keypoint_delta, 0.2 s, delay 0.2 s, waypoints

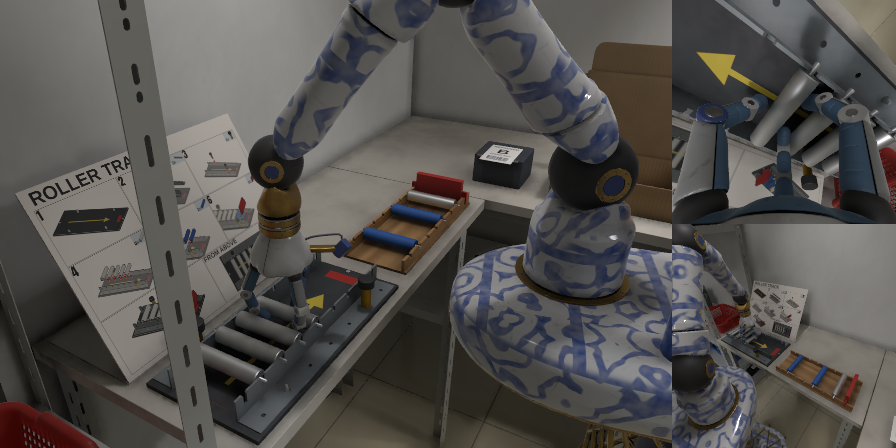R -88 520 702, -1 100 1, -46 1 -89, 45, tips 0 -30 147, 26 16 147, -26 15 147. Base. Camera 562, -1 46 89, 100 2 0

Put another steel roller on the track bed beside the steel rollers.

R510460510498501496502501504i499499500m501500500 B500500500
